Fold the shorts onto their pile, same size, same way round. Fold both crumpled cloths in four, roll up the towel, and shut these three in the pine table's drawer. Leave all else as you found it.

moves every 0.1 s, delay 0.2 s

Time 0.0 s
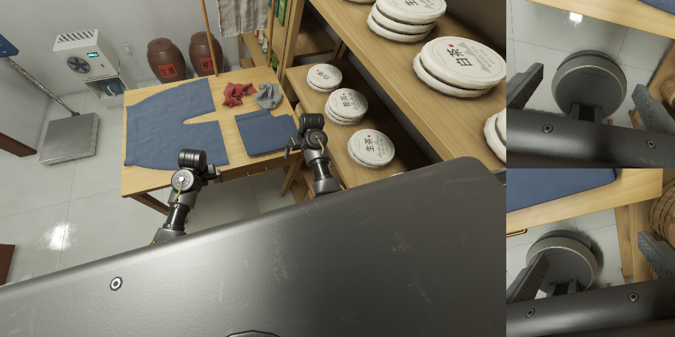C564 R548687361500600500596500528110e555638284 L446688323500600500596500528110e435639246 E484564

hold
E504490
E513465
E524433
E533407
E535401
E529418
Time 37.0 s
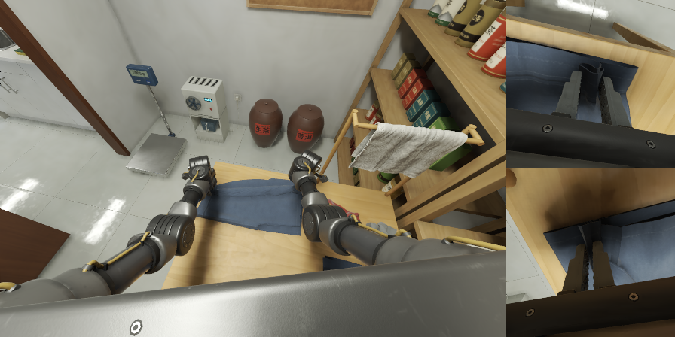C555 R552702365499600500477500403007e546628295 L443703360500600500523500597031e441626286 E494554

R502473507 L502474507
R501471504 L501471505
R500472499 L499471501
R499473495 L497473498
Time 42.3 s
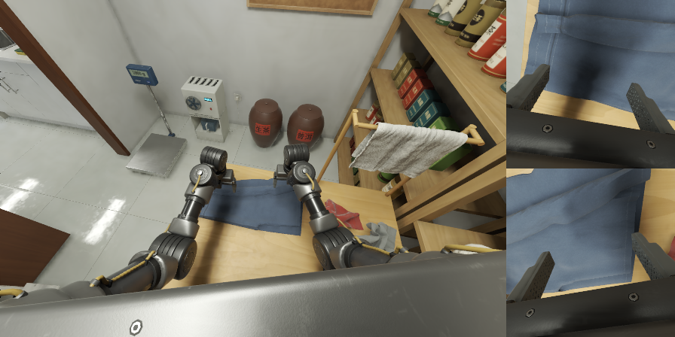C555 R532678353500600500600500498096e552637280 L462678349500600500599500489096e443633274 E494554

R498500499500493500500 L503500499500506500500
R497500498500491500500 L504500498500507500500
Re492500499
hold
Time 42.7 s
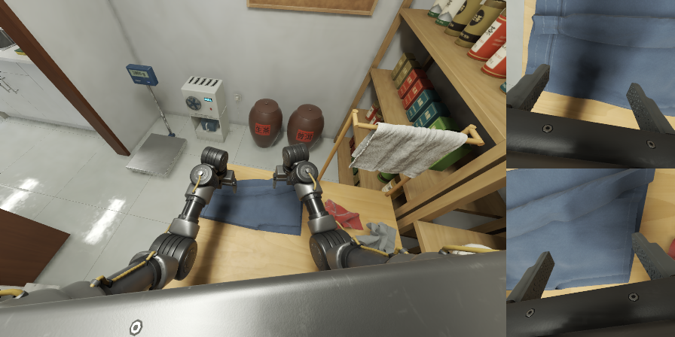C555 R532679353500600500600500505099e550638279 L463679349499600500598500483099e443633274 E494554

R499500500500499500500 L500500500500501500500
R498500500500497500500 L501500500500502500500
R498500500500496500500 L502500499500503500500
hold
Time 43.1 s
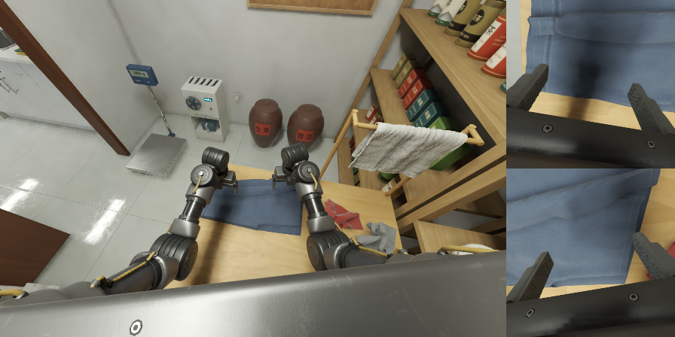C554 R531678353500600500600500508099e548637278 L463678348499600500598500480099e443633274 E494554

hold
hold
hold
R500503500 L499503500
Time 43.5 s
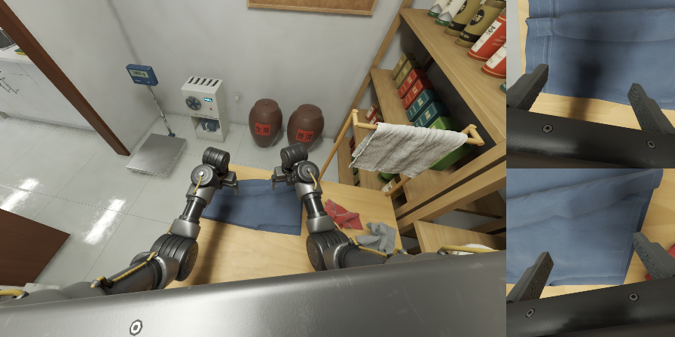C554 R531678353500600500599500512099e548637278 L464678348499600500597501477099e444633274 E494554

R500509500e498509500 L500509500e501509500
R500518499e498518500 L500518500e501518500
R500526499e499525500 L500526500e501525500
R500529500e501525499 L500529501e500525500
R500529500e501524500 L500528501e500524500
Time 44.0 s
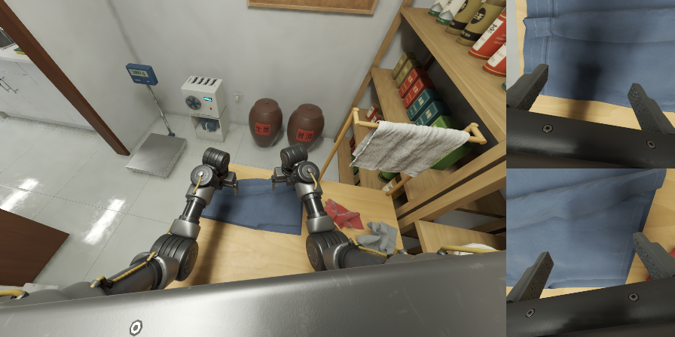C554 R531679353500600500599500512099e548637279 L464679348499600500597500478099e444633274 E494554

R500524500e500524500 L500524500500501500500e500524500
R500522500e500524500 L500522499e500524500
R500522500e500524500 L500523499e500524500
R500522500e500524500 L500522500e500524500
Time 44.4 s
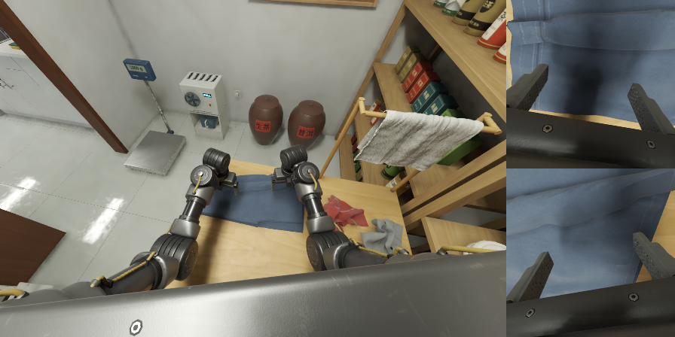C555 R531680352500600500599500512099e548637278 L464680348499600500597500477099e444633274 E494554

R500516500e499522501 L500516500e501522500
R500508500e498514501 L500508500e501514500
Re499505501
hold
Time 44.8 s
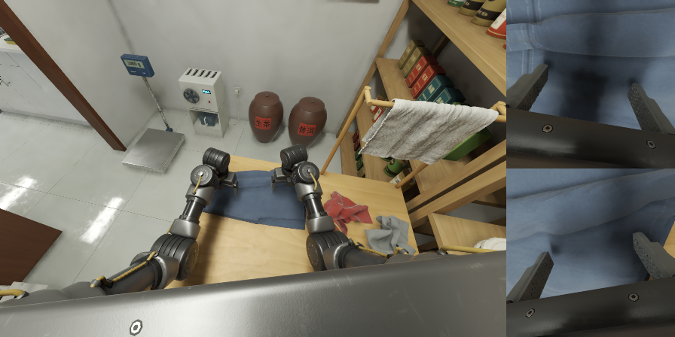C555 R531679352500600500599500512099e548637278 L464679348499600500597500477099e444633274 E494554

hold
hold
R500501500
R500503500 L500502500
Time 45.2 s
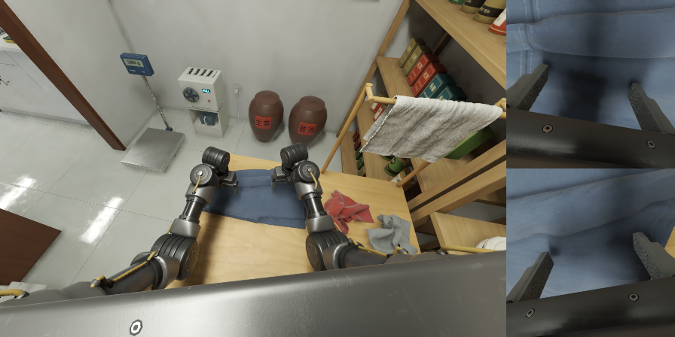C554 R531678353500600500599500512099e547637279 L464678348500600500597500477099e444633274 E494554

R500504500 L500504500
R500505500 L499505500
R500505500 L499505501
R500506500 L500505501
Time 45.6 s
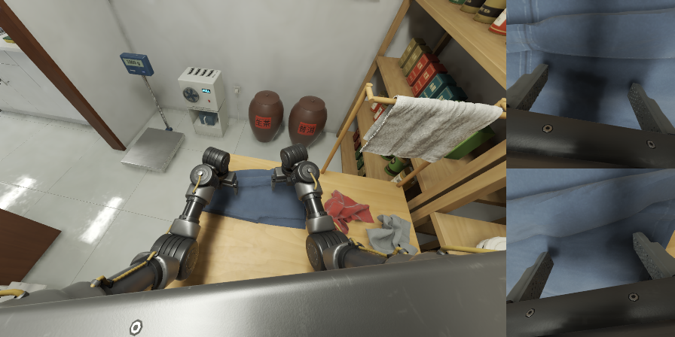C554 R531679353500600500599500512099e548637278 L464679348499600500597500477099e444633274 E494554

R500505500 L500505500
R500503500
L500502500
hold
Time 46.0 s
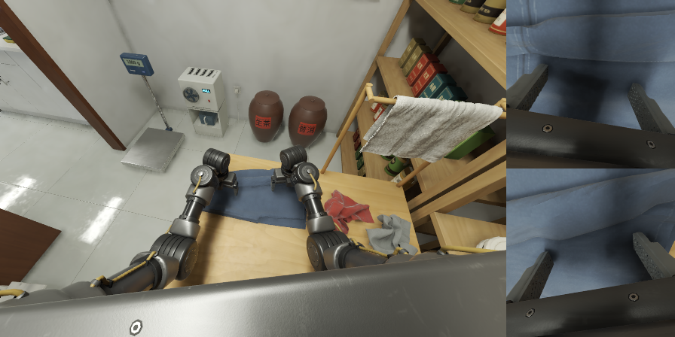C555 R531681352500600500599500512099e548638278 L464681348499600500597500477099e443633274 E494554

hold
hold
R500500501 L500499501500499499500
R500500503 L501499503
R501500505500501500500 L501500505500498500500
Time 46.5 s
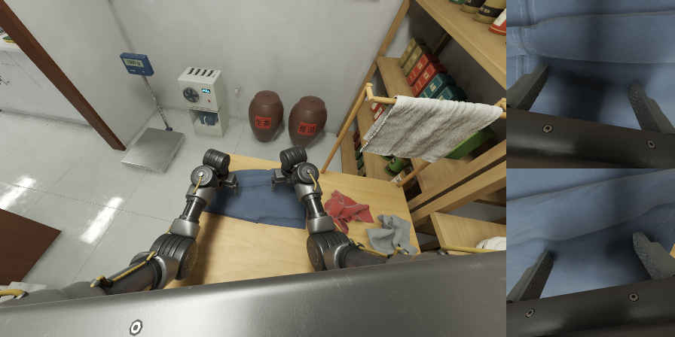C555 R531681352500600500599500512099e548638278 L464682348499600500597500477099e443633274 E494554

R501500507 L502500507500497500500
R502500509500502500500 L502500510500496500500
R502500511500502500500 L503499511500496500500
R502500512500503500500 L502499512500496500500
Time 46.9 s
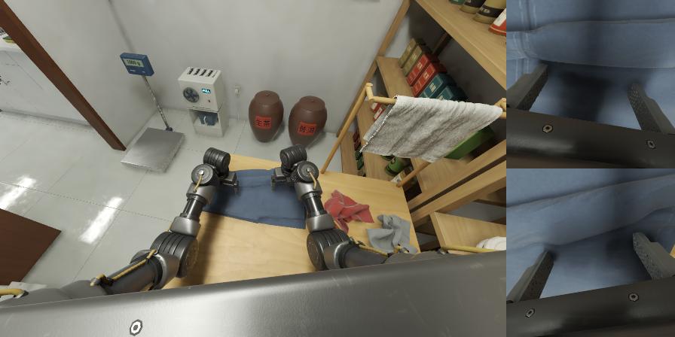C555 R531682355500600500599500511099e548637280 L464681350500600500598500480099e444632276 E494554

R502499513 L503499512500496500500
R501500512500502500500 L503500512500496500500
R502499512500502500500 L503500512501496500500
R501500510500502500500 L503500511501496500500
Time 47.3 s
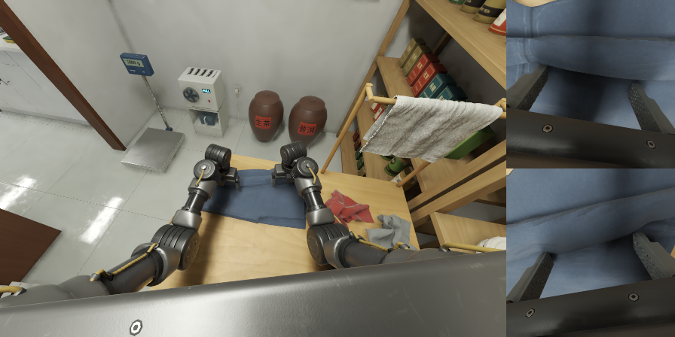C555 R531682358500600500600500508099e549635284 L465681354500600499599500485099e444630280 E494554

R502499509 L503500509500497499500
R501500507501501501500 L502499507500498499500
L501500505500498500500
R500500502500501500500
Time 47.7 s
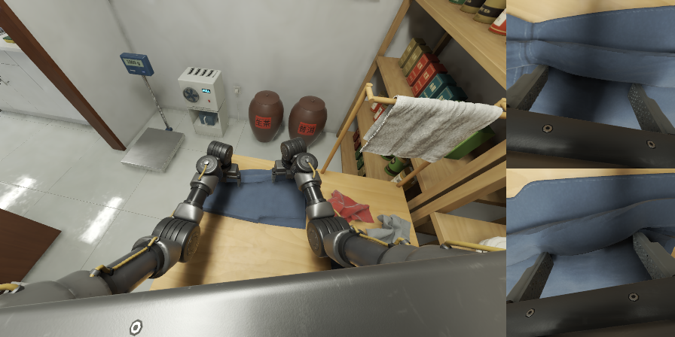C555 R532681363500600500600500506099e549633288 L466681359500600500599500490099e445627284 E494554

hold
hold
hold
R500500502 L500500501
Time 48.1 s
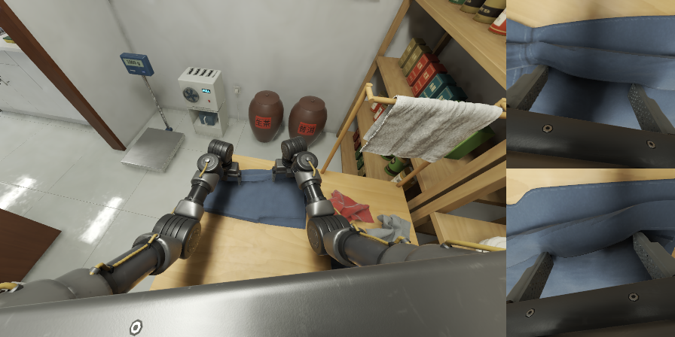C554 R532681364500600500600500505099e549633289 L466681360500600500600500491099e445626285 E494554

R500500503 L501500503500499500500
R501500506500501500500 L501500505500498500500
R501501507500502500500 L502500507500497500500
R502501510 L502501509500496500500
R502501511501502500500 L503500511500495500500
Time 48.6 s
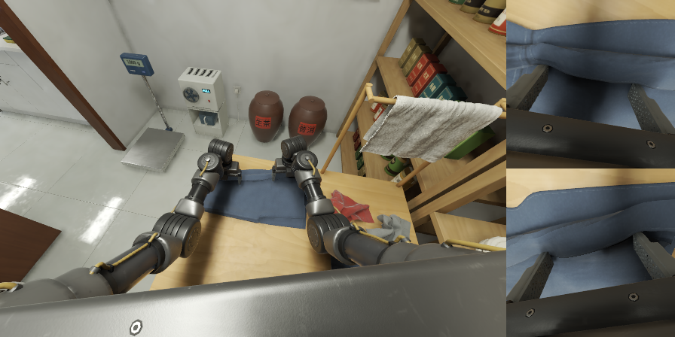C554 R532681365500600500600500505099e549632290 L467681361500600500600500492099e446625286 E494554

R503500512501503500500 L503500512500495500500
R502500512 L503501512500495500500
R502500512500503500500 L503501513500495500500
R502501513 L503501513500495500500
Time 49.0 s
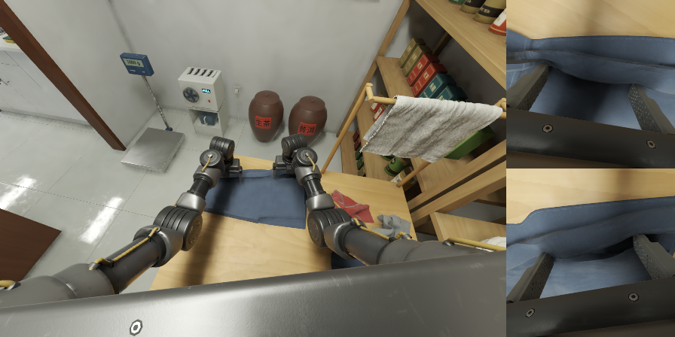C554 R533682369500600500600500501099e549630293 L467681365500600500600500498099e446622290 E494554

R503501513500503500500 L503500513501495500500
R503501513 L502500512501496500500
R502500512500502500500 L502501512500496500500
R502500512500502500500 L502500513500496500500
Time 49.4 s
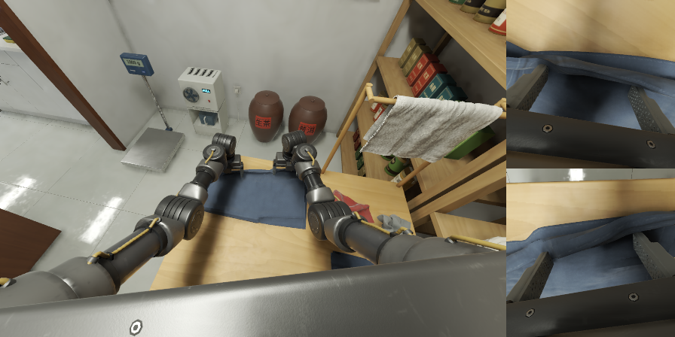C555 R534682373500600500600500498099e550627297 L469682370500600500600500505099e448617295 E494554

R502501512500503500500 L502501513500495500500
R502501513 L502501513500495500500
R501501513500502500500 L501500513500495500500
R501500512501502500500 L501499512500496500500
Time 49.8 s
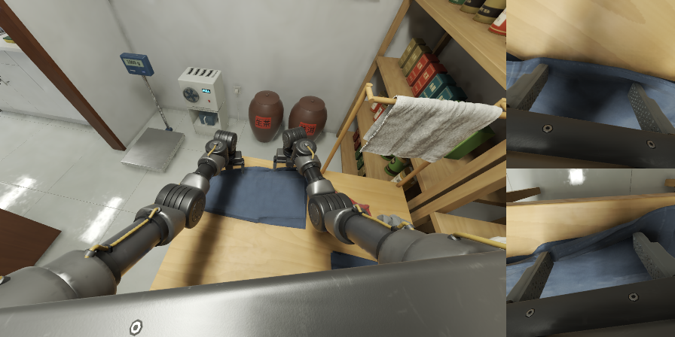C555 R535682379500600500600500495099e550623303 L469682375500600500599500511099e450608303 E494554

R501500511501502500500 L501500510500497500500
R501500509500502500500 L501500507500497500500e505461520
R501500507 Le503474513
R501500504500501500500 L500500501
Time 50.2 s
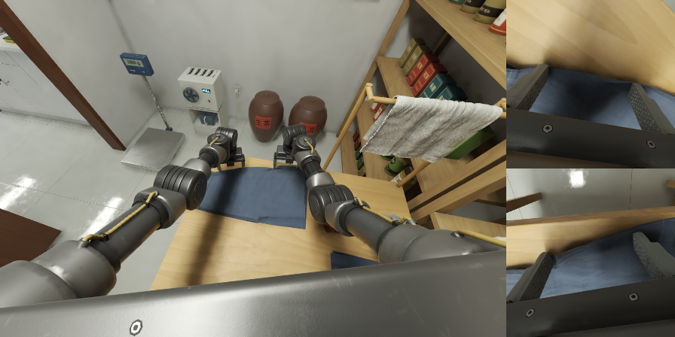C555 R535682383500600500600500492099e550620306 L470682379500600500599500516099e451598309 E494554

hold
L500499500
R500500500
hold
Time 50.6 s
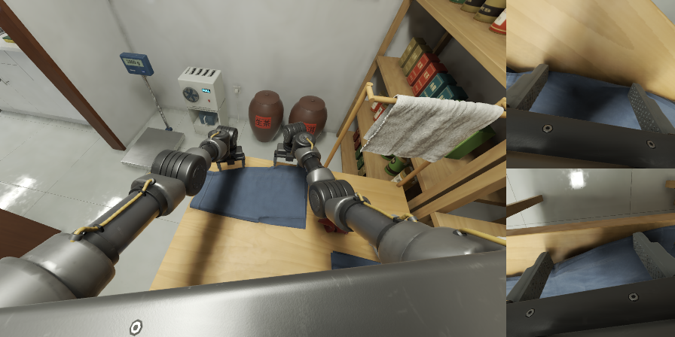C555 R535682385500600500600500491099e550618309 L470682380500600500598500518099e452592312 E494554

hold
hold
Re503497502
Re504496503
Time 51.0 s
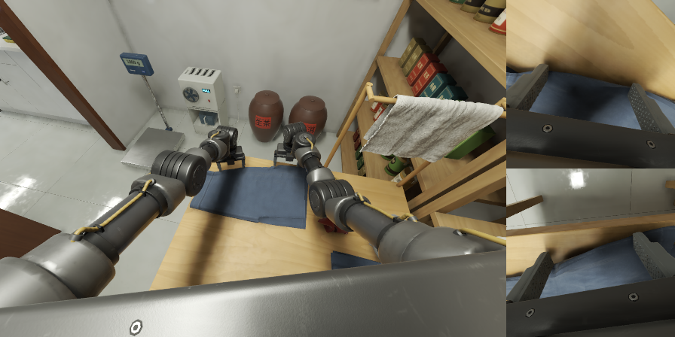C555 R535682385500600500600500491099e550618309 L470682380500600500598500518099e452592312 E494554

R500498500e504496503 L500498501501500500500e498492503
R500494499e503498501 L501494502501501500500e496482509
R500488499e501500499 L500487501501502500500e491477512
R500482498e498504496 L499482498500503500500e489479512
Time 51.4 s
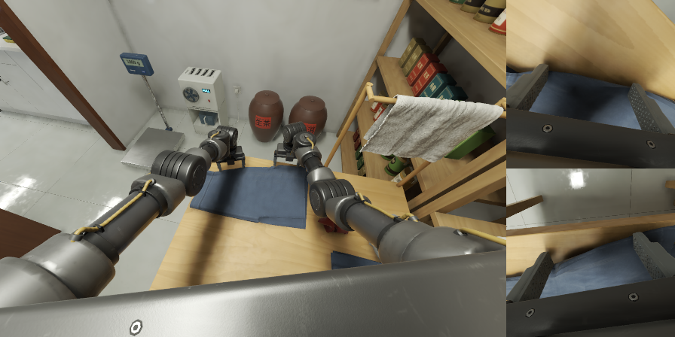C555 R535682385500600500600500491099e550618309 L470682380500600500598500518099e452592313 E494554

R499477497 L497477495499504500500e490481510
R499474494 L498474493499505499500e494479509
R500473492 L498473491500506499500e495481508
R501476489 L498474488501507499500e494487506
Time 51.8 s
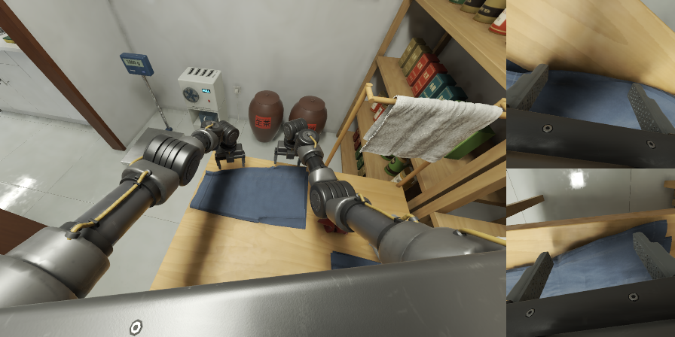C555 R535676384500600501600500491099e550619308 L470676380500600501599500514099e449584317 E494554

R502480487 L498478483499507500500e494494503
R502486488 L497485483e489501502
R502491491 L498491486498503500500e486505501
R501495494 L498496488e484508500
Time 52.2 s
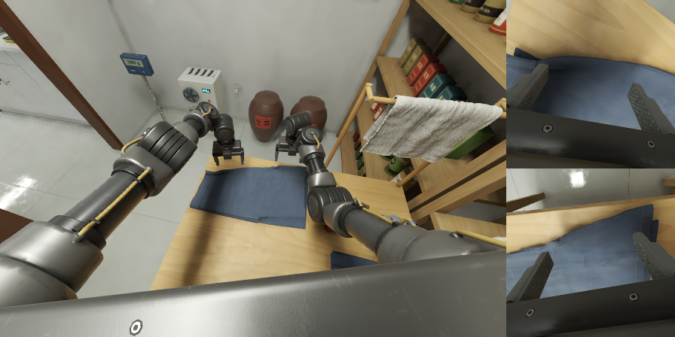C555 R535667381500600501600501491099e549621305 L469667376500600502600500506099e447579319 E494554

R501496495 L499497489499502500500e485508499
R501496494 L499496490499502500500
R501496493 L502492497502502499500e487502501
R501495493 L505489502504502499500e487490505
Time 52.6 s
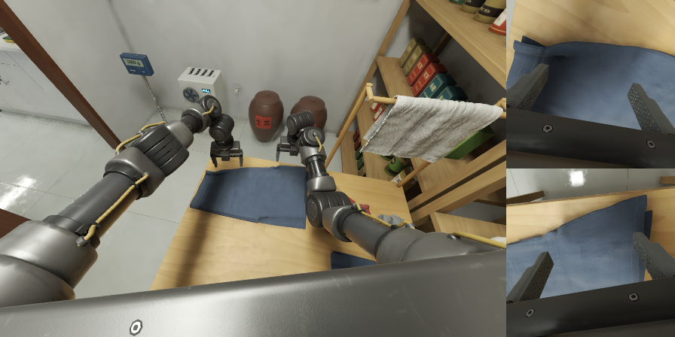C555 R536664378500600501600500491099e548623302 L468664371500600501600500503099e441581319 E494554

R502495494 L502493495501502500500e486480507
R503494491 L495497481497503501500e478480507
R504493485 L492498472496504501500e470487504
R504493482 L493495473498505500500e468493502
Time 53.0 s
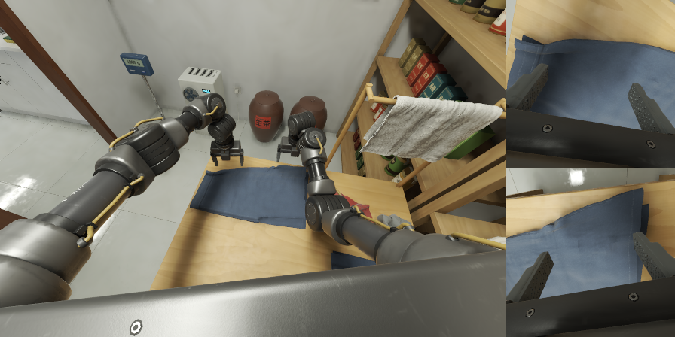C555 R537662375500600501600500491099e547625300 L469661370500600503600500500099e434577321 E494554

R503494484 L496494479e477496501
R502496490 L498496487500502500500e486497500
hold
hold
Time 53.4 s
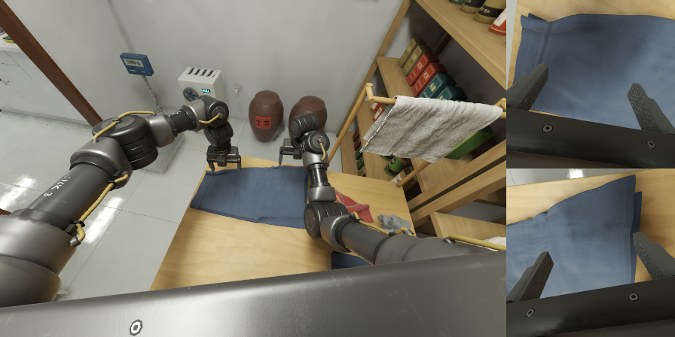C554 R538660370500600501600500491099e547628296 L467660361500600501600500495099e425575321 E494554

hold
hold
hold
R499500500 L501500499
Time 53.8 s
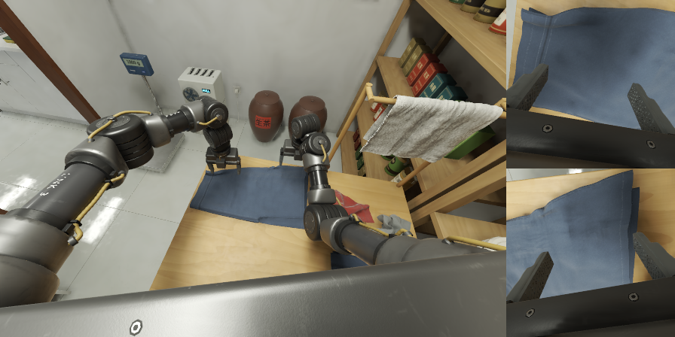C555 R538660369500600500600500491099e546628295 L467660360500600501600500495099e424575321 E494554

R496500501 L504500495
R491501503500501500493 L507500490500501500493e498498500
R484501504500502500500 L512500482500502500500e498494501
R477501505500502500490 L516501475499503500485e500489502
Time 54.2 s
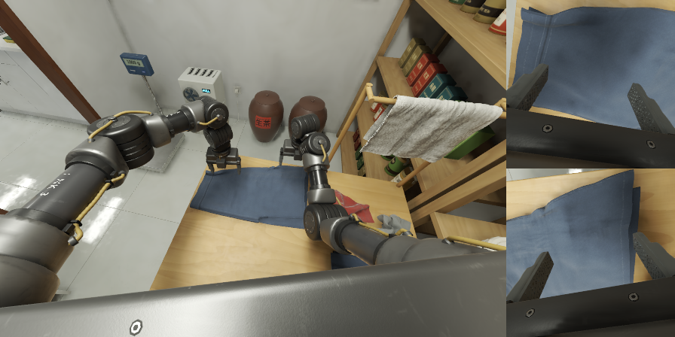C555 R538660369500600500600500491099e546628296 L467660359500600501600500495099e424575321 E494554

R472502506500502500500 L521502467499504500500e502490502
R469504507500503500493 L524503463499504499491e506491503
R469506508500504500500 L525503463500504499500e507493502
R470507508500504500492 L523504464500504500492e512493502
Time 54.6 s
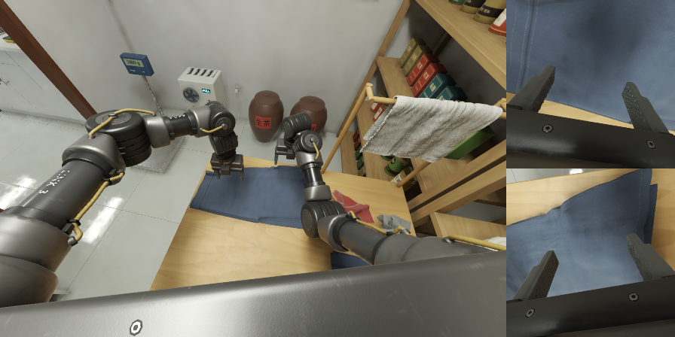C554 R529661371500600500599500488079e543626298 L474660349500600500600500490077e425571322 E494554

R472508507500503500500 L522505467500505500500e514498501
R475509507500503500493 L520507471499505500492e516502500
R479511506500504500500 L519508474499505500500e514508498
R482512506500504500493 L517509477499504500492e515508498
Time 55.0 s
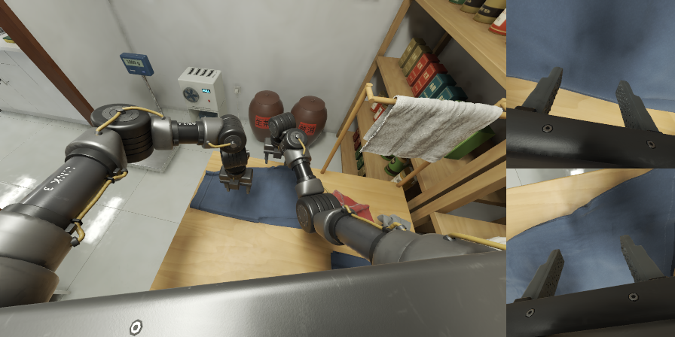C555 R519663374500600500599500484071e541623301 L482662337500600501599500486067e428570323 E494554

R484513505500504500500 L516510480500504500500e513510497
R486513504500503500500 L515512483500504500500
R489516503 L513516486500503500500
R491519503 L512522489
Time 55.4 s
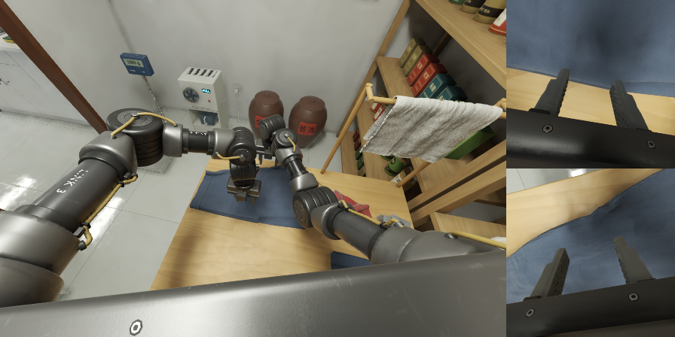C555 R512668376501600499598499479057e538620304 L489665328500600500598500480051e434573322 E494554

R494522502 L509527491
R496520502 L507526494
R498517501 L504522496
R499512501 L503515498
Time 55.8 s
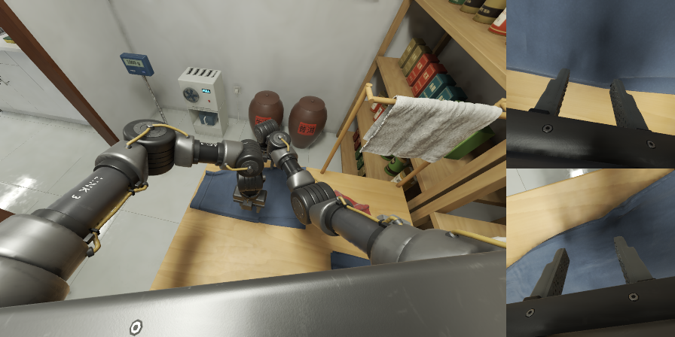C555 R508676377501600499597499477057e537617306 L494674323500600500597500477051e439581319 E494554

L502508499
L501503500
R500500500
hold
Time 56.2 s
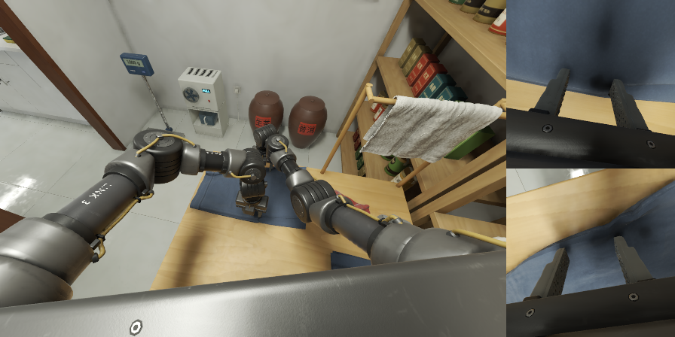C555 R507680377501600499597499477057e537617306 L495680323500600500597500477051e441584318 E494554

hold
R500501500 L500500500
R500502500 L500502500
R500504500 L500503500
R500504500 L500504500
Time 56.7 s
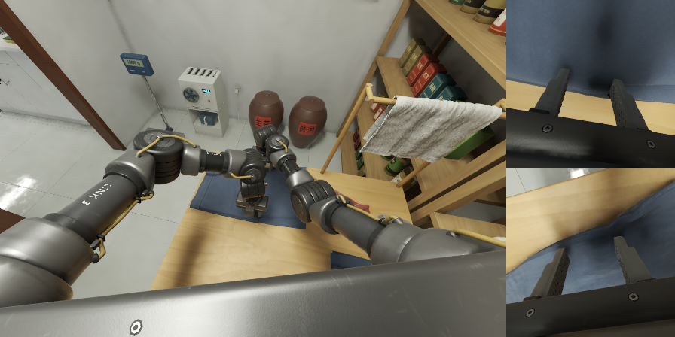C555 R507680377501600500597499477057e537617306 L495680323500600500597500477051e441584318 E494554

R500505499 L500503500
R500505499 L500504500
R500505500 L500504500
R500504500500500501497 L500504500500501500497
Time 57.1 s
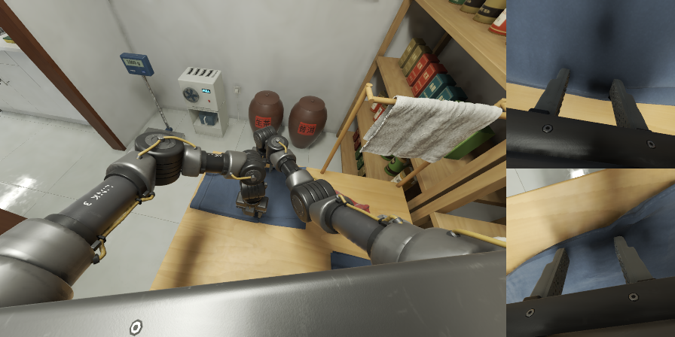C555 R507682377501600500597499477057e537617307 L495681323500600500597500477051e441585318 E494554

R500504500 L500503500
R500505499 L500503499
R500505500 L500504499
R500505500 L500504500
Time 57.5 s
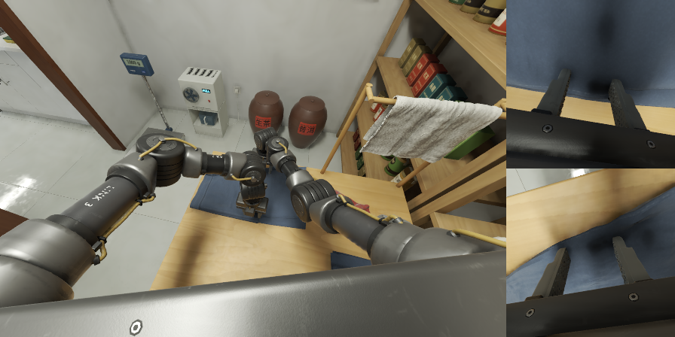C555 R507684377500600499597500477054e537617307 L495683323500600500597500477048e441585317 E494554

L500504500
L500504500
R500504500500500500503 L500504500500500500503
hold
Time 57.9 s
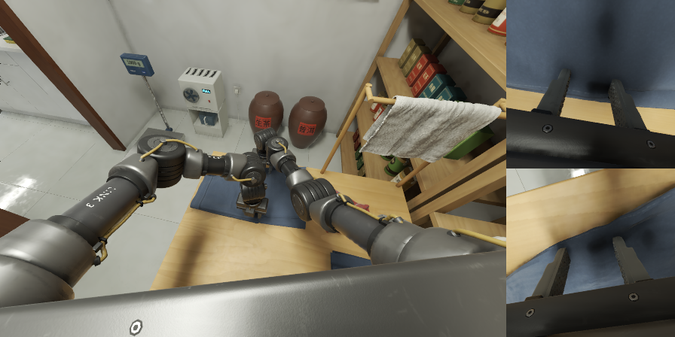C554 R507684378500600500597500477054e537616308 L495684323500600500597500477048e442586318 E494554

hold
R500504500500500500497
hold
hold
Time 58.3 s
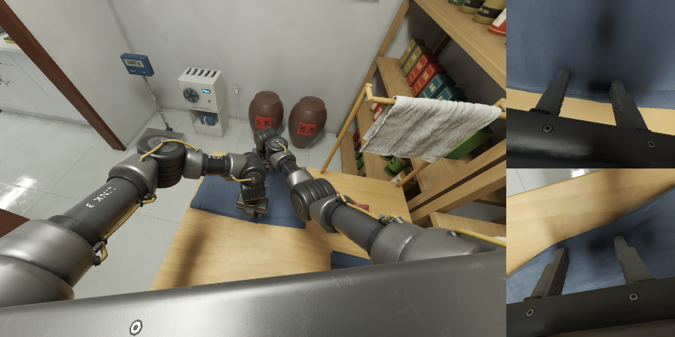C554 R507684378500600500597500477057e537616308 L495684323500600500597500477050e442586317 E494554

hold
hold
R500504500500500500496 L499503500499500500494
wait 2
L500504500
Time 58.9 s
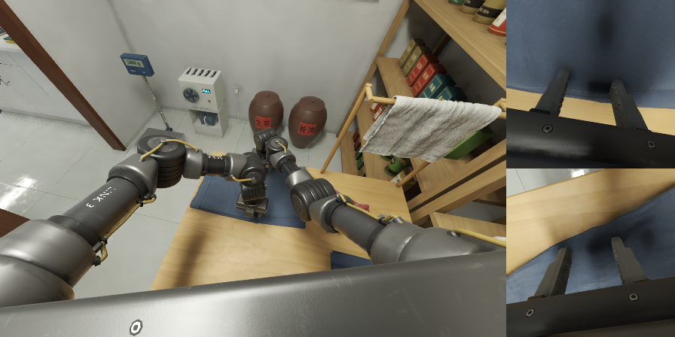C554 R507684378500600500597500477050e537616308 L495684323500600500597500477050e441586318 E494554

hold
hold
R500505500500500500494 L499503500500500500495
hold
L499504500
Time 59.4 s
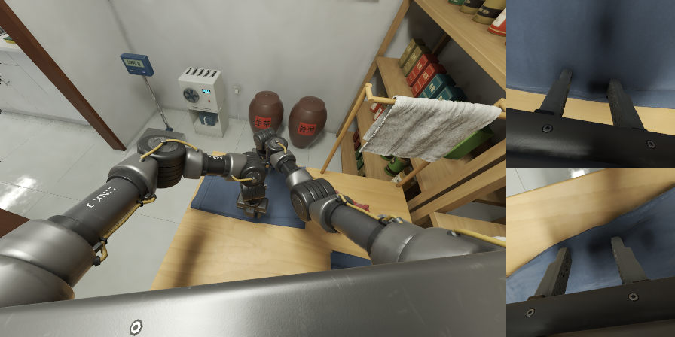C554 R507684378500600500597500478050e537616308 L495684323500600500597500477040e442586318 E494554

R500504499
hold
hold
R501505500499500500494 L499504500500500500494
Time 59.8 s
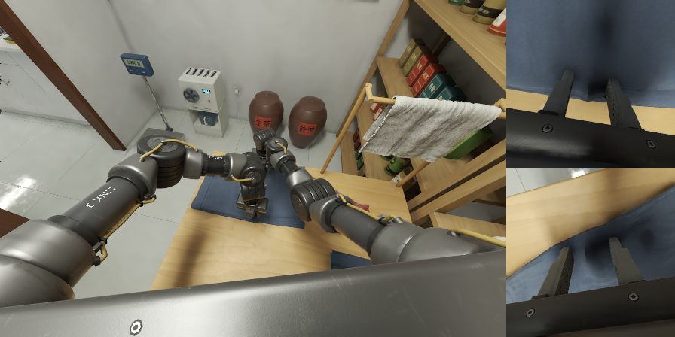C554 R507684378500600500597500478045e537616308 L495684323500600500597500477040e441586317 E494554

hold
L499503500
hold
R500504500500500500494 L499504500499500500495
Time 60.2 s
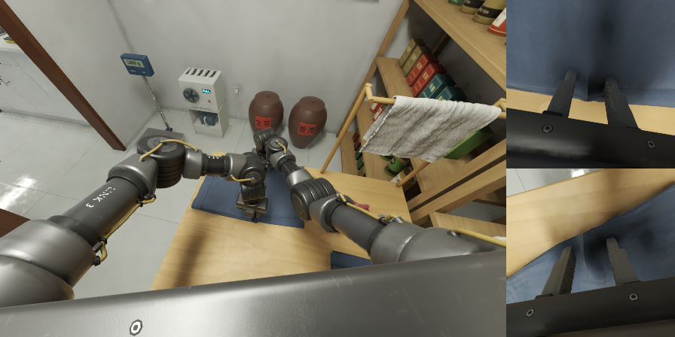C554 R507684378500600500597500478039e537616308 L495684323500600500597500477035e441586318 E494554

hold
hold
hold
R501505499500500500494 L499504500500500500494
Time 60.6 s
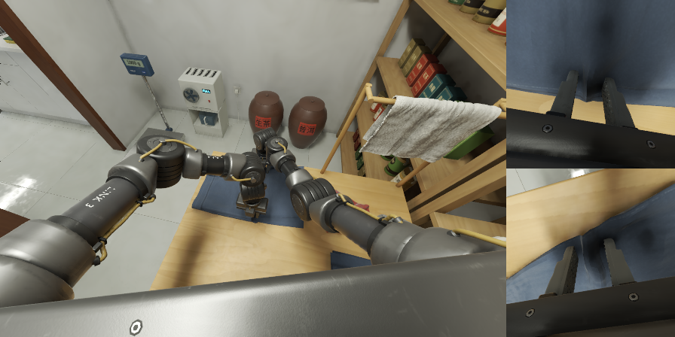C554 R507684378500600500597500478034e537616308 L495684323501600500597499477031e441586318 E494554

hold
R501504500
hold
R500505500499501500493 L499504500500500500494
